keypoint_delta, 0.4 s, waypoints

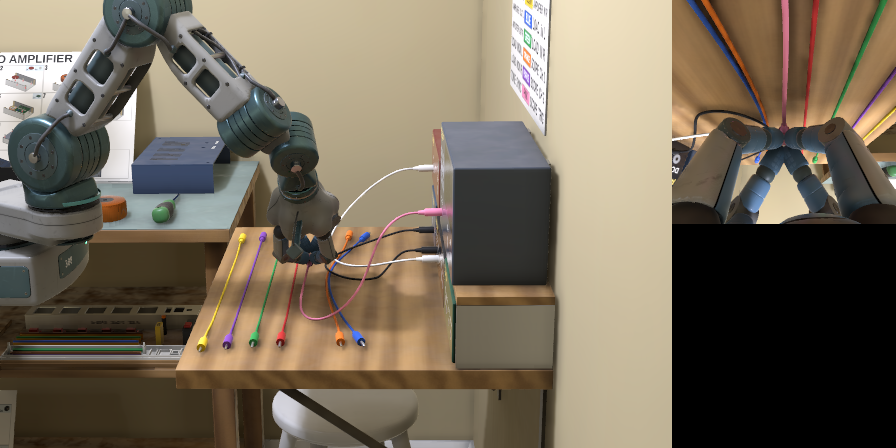R -50 553 1701, 7 80 60, -64 -42 64, 4, tips 0 -13 155, 14 0 155, 0 9 153, -10 0 153. Base. Camera 604, 0 29 96, 100 2 0

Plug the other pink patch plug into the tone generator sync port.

R500488500497499503502502497t500509496i485500492m500491494r510500494 B500500500
